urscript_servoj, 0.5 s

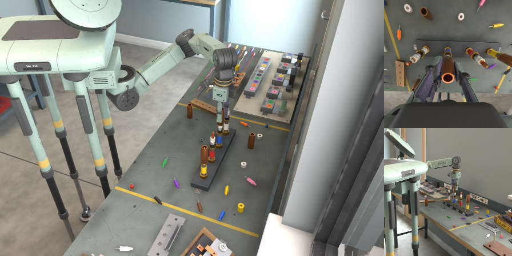R joints -31 114 69 101 61 104 126, 621 -192 1039, 0 0 -100, -41 -91 0, 25. Torso joints 603. Base. Camera 444 -1230 1854, 5 76 -64, 100 -6 0
servoj([-0.5461, 1.9973, 1.2052, 1.7609, 1.0642, 1.8151, 2.2038])
rq_move(202)
set_torso([0.603])
set_base([0.000, 0.000, 0.0000])

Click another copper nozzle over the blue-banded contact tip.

servoj([-0.5508, 1.9776, 1.2213, 1.7895, 1.0826, 1.7946, 2.1944])
rq_move(220)
